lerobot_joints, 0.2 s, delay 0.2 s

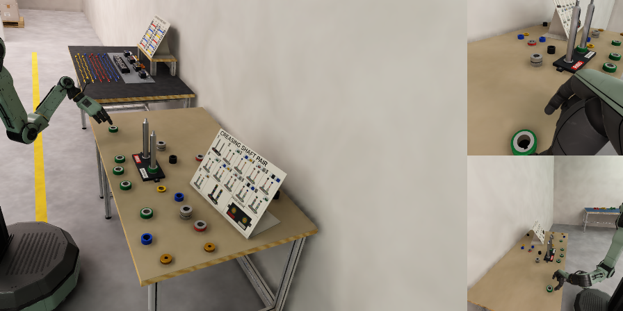R joints -65 8 110 -49 -103 111, 444 360 83, 43 32 -84, 60 -80 0, 46, tips 19 11 149, 19 101 150, 8 52 90, -13 48 80. Torso joints 620. Base. Camera 701 -1427 947, 23 83 -51, 97 -19 13
{"j1.pos": -64.5, "j2.pos": 8.3, "j3.pos": 110.0, "j4.pos": -48.9, "j5.pos": -103.3, "j6.pos": 110.6, "grip.pos": 40, "thumb_x.pos": 19.2, "thumb_y.pos": 11.1, "thumb_z.pos": 148.6, "index_x.pos": 19.5, "index_y.pos": 100.7, "index_z.pos": 149.9, "middle_x.pos": 8.2, "middle_y.pos": 52.3, "middle_z.pos": 89.6, "ring_x.pos": -13.4, "ring_y.pos": 48.0, "ring_z.pos": 79.5, "t1.pos": 620.3, "forward.pos": 0.0, "left.pos": 0.0, "turn_left.pos": 0.0}

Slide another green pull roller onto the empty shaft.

{"j1.pos": -64.8, "j2.pos": 10.9, "j3.pos": 104.5, "j4.pos": -49.5, "j5.pos": -105.8, "j6.pos": 115.3, "grip.pos": 40, "thumb_x.pos": 19.2, "thumb_y.pos": 11.2, "thumb_z.pos": 148.6, "index_x.pos": 19.5, "index_y.pos": 100.9, "index_z.pos": 149.9, "middle_x.pos": 8.2, "middle_y.pos": 52.3, "middle_z.pos": 89.7, "ring_x.pos": -13.4, "ring_y.pos": 48.0, "ring_z.pos": 79.5, "t1.pos": 620.3, "forward.pos": 0.0, "left.pos": 0.0, "turn_left.pos": 0.0}
